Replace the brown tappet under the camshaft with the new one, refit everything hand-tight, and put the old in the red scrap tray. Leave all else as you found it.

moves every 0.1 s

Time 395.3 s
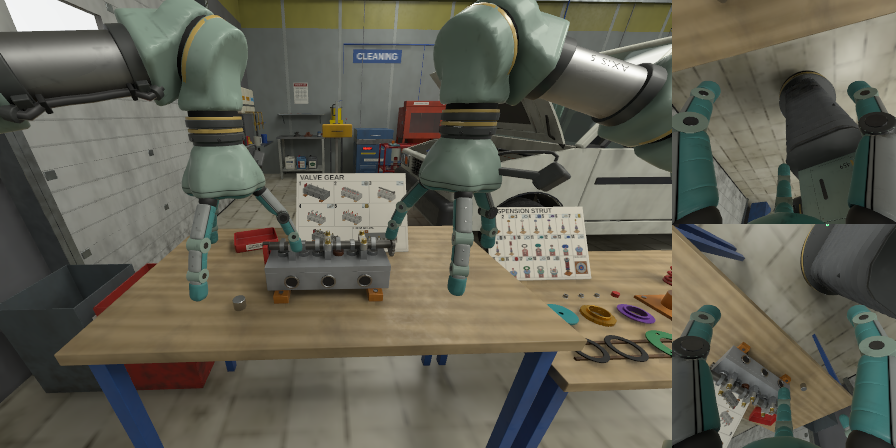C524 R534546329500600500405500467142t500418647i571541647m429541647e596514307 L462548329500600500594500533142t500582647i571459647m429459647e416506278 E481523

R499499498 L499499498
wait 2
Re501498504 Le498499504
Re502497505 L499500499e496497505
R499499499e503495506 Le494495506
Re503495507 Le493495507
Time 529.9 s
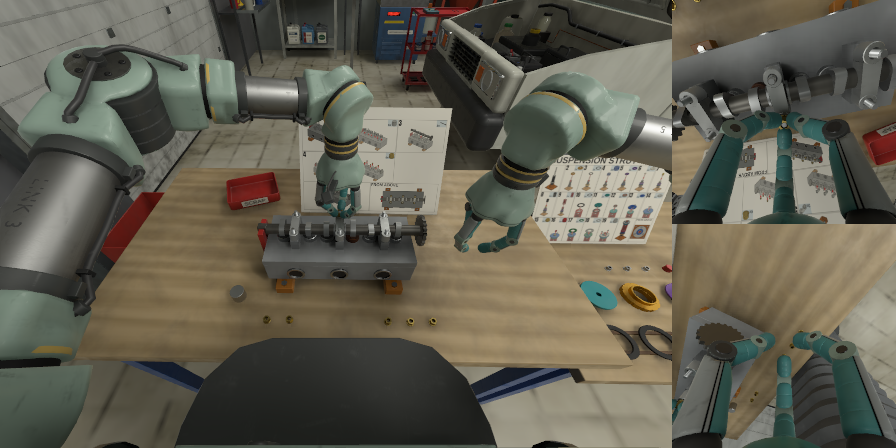C548 R561597323500600500499500400024t500480647i517510647m483510646e622544290 L499603350500600500405500470008t500512647i510494646m488494646e435533321 E500548

hold
hold
hold
L500498499500503500500t500492496i492504495m509505495
L500498499500507500500t500497499i497502499m503502499
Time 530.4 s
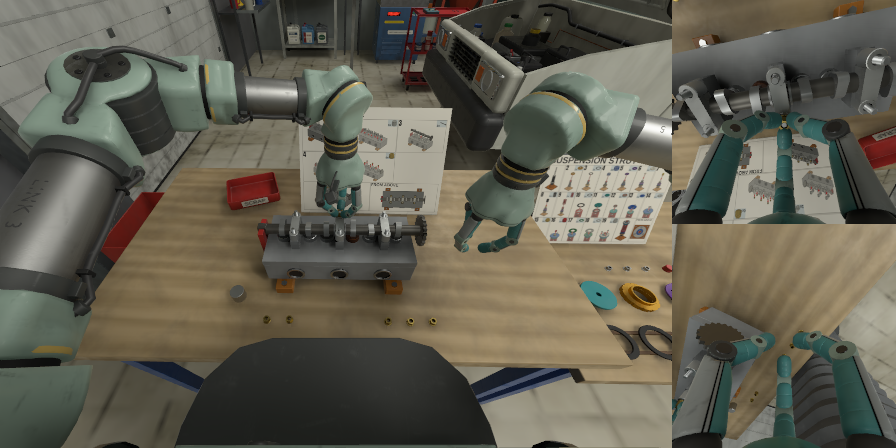C548 R561597323500600500499500400024t500480647i517510647m483510646e622544290 L499603350500600500405500467009t500512647i510494646m488494646e435534321 E500548

L500498499501516500500t500501500i501500500m499500500
L499498499501527500500t500502500i502499500m498499500
L499499499501543500500t500503500i503498500m498498500
L499499499500556500500t500503500i504498500m497497500
L499499499500565500500i503498500m498498500
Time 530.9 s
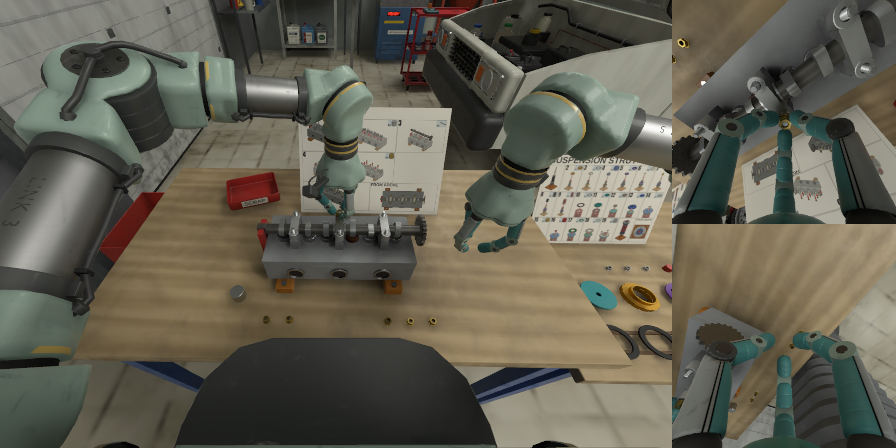C548 R561597323500600500499500400024t500480647i517510647m483510646e622544290 L499603350500600500403500522017t500517647i514492646m485492647e435532321 E500548

L499498499500568500500
L499498499500569500500t500501499
L499499498500569500500i501499500
L498499498500569500500m500499500
L498499498501569500500t500501500
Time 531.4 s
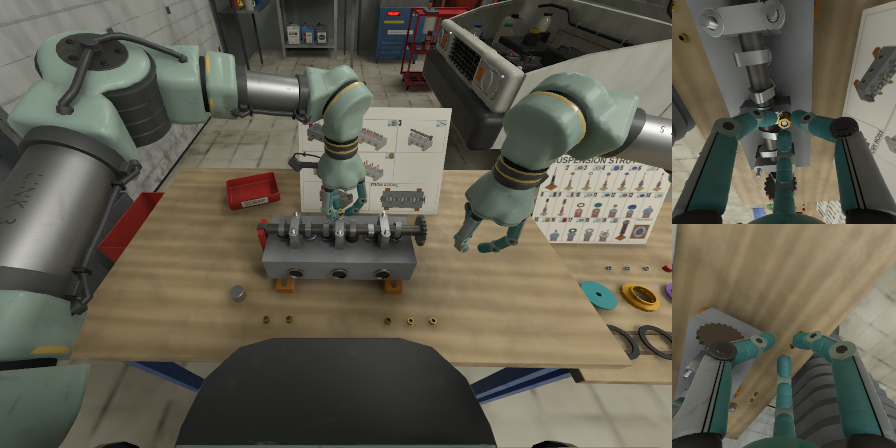C548 R561597323500600500499500400024t500480647i517510647m483510646e622544290 L499603350500600500469500595020t500518646i515491646m484491647e436530321 E500548

L499499499501569500500
L499499499500570500500
L499499499500570500500
L499498499500569500500
L499498498500569500500i501500500
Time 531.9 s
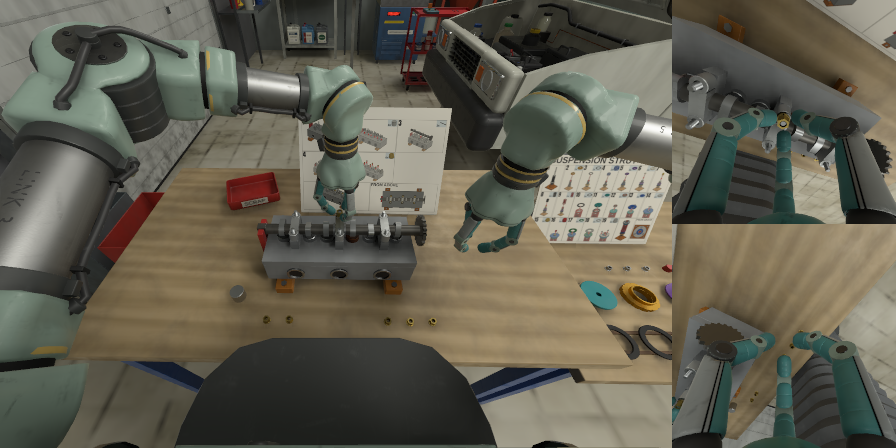C548 R561597323500600500499500400024t500480647i517510647m483510646e622544290 L499603350500600500567500575020t500518646i515491646m484491647e436529320 E500548

L499498498500569500500
L498499499500569500500
L499499499501569500500
L499499499501569500500
L499499498500570500500
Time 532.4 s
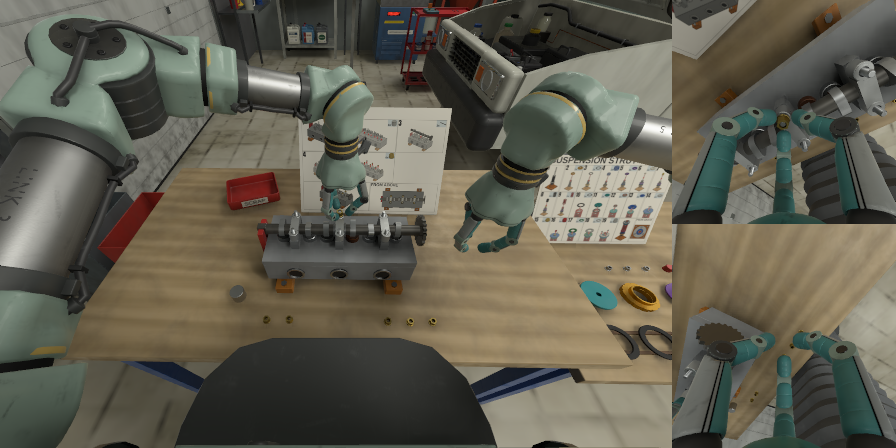C548 R561597323500600500499500400024t500480647i517510647m483510646e622544290 L499603350500600501598500480021t500518646i516491646m484491647e437527320 E500548

L499499498500570500500
L499498499500569500500
L499498499500569500500
L499499499500569500500
L499499499500569500500
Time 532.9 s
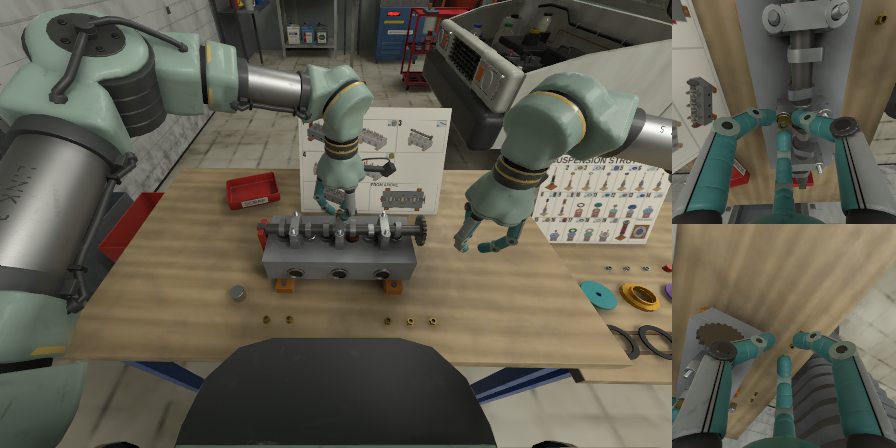C548 R561597323500600500499500400024t500480647i517510647m483510646e622544290 L499603350500600500533500405021t500518646i516491646m484491647e437526319 E500548

L499499499500566500500
L499499499500546500500
L499499498500524500500
hold
hold
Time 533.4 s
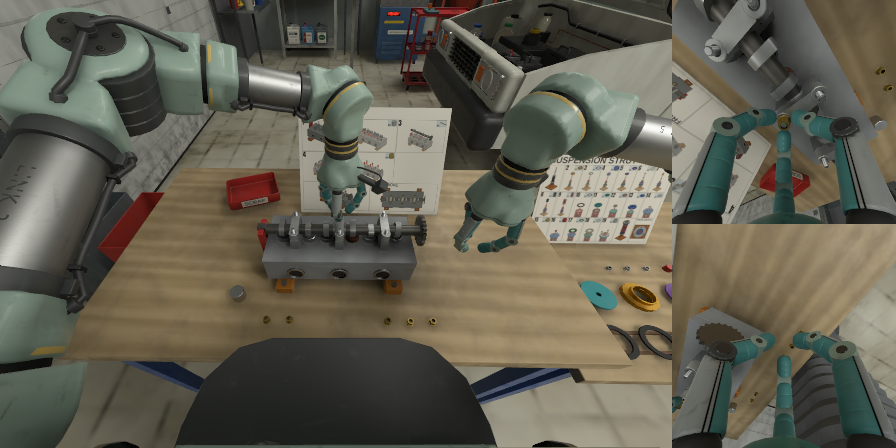C548 R561597323500600500499500400024t500480647i517510647m483510646e622544290 L499603350500600500482500402021t500518646i516491646m484491647e437526319 E500548

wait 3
L498499499
hold
hold
L499500500500505500500t500495500i496502500m504503500
L499500500500508500500
L499499500500500500500t500495500m504503500
L498499499500487500500t500495500i496502500m505503500
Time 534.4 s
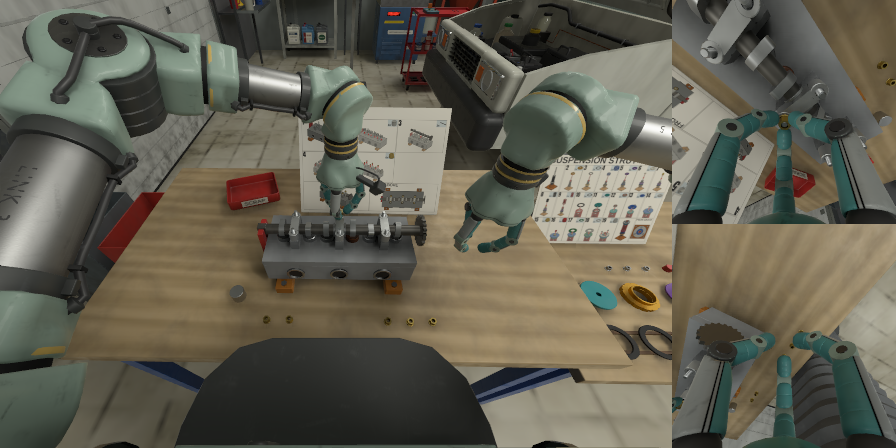C548 R561597323500600500499500400024t500480647i517510647m483510646e622544290 L499604350500600500479500402012t500514647i513493646m488493647e437526319 E500548

L498499499500469500500t500501500i496502500m505502500
L499499499500455500500i496502500m501500499
L499499499500444500500t500496498i497501498m504503497
L499499498500438500500t500491496i493503495m507506495
L499499498501435500500t500488495i489505493m512509493
